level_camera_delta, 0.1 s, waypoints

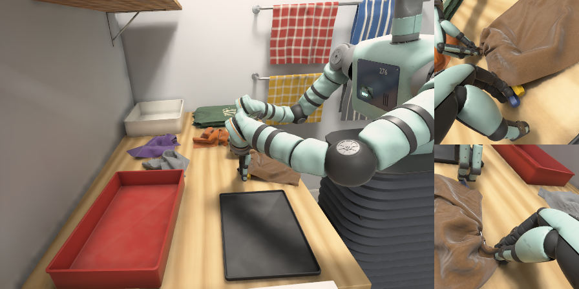R 67 461 880, 22 93 -29, -80 0 -60, 0, tips 12 38 105, 17 46 106, 4 35 103. L 68 444 701, -1 98 -18, -5 -18 -98, 40, tips 13 -13 105, 18 -66 106, 3 -66 105. Base. Camera 1258, -2 43 90, 100 5 0

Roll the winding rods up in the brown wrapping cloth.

R500500500500500500500t503518493i500483493m500500499 L500502500501499500499t500500500i500500500m500499500 B500500500
